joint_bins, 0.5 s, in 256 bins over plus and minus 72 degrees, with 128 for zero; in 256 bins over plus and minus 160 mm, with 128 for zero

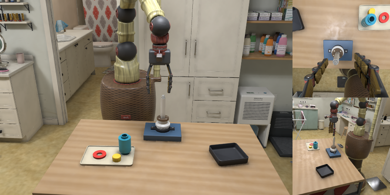R joints -22 5 22 97 0 57 -159, 523 195 1112, 0 0 -100, 0 -100 0, 76. Torso joints 247. Base. Camera 1662 164 1545, -92 -2 -39, -2 100 -1

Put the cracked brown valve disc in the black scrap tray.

124 127 129 130 128 126 126 147 128 128 128 128
